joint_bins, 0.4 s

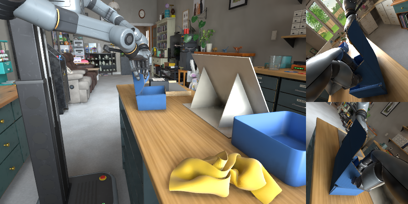R joints -28 54 -23 135 45 -33 -20, 359 -173 968, 15 16 -97, 62 75 22, 0, tips 17 36 123, 24 51 124, 6 49 124, -13 47 121. L joints 54 61 -85 115 101 -23 -50, 430 36 969, 3 -21 -98, 1 98 -21, 0, tips 16 -37 123, 24 -51 124, 6 -51 123, -14 -43 57. Torso joints 843. Base. Camera 194 -1040 1096, 25 93 -27, 97 -26 -1

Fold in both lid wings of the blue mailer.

173 168 108 119 215 128 61 0 128 128 128 128 128 128 128 128 128 128 128 128 124 134 127 139 128 124 118 0 128 128 128 128 128 128 128 128 128 128 128 128 129 128 128 128
